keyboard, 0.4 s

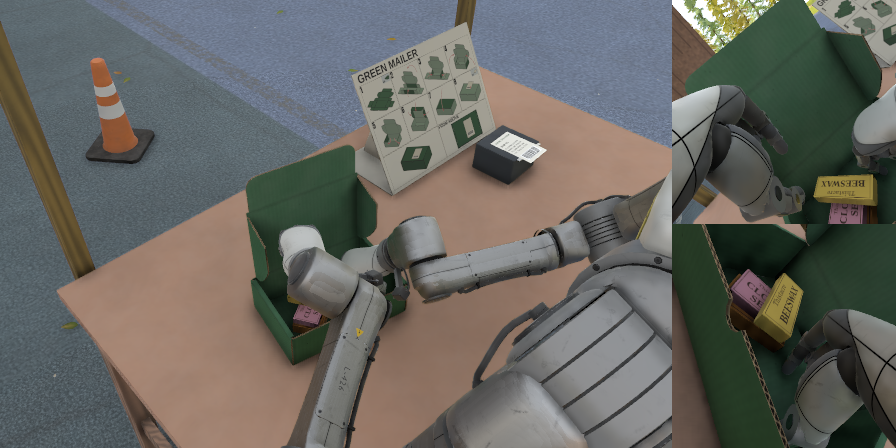R 44 920 797, 4 99 13, -94 -1 35, 36, tips 13 13 133, 16 84 135, 7 47 79, -11 44 71. L -51 763 725, -9 94 33, 25 34 -90, 24, tips 14 -22 134, 16 -79 136, 7 -47 80, -11 -44 71. Base. Camera 938, 0 67 74, 100 0 0

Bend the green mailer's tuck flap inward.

L> a6 r39 w16 q3 l8 x4 thumb 0 -3 1 index -1 4 0
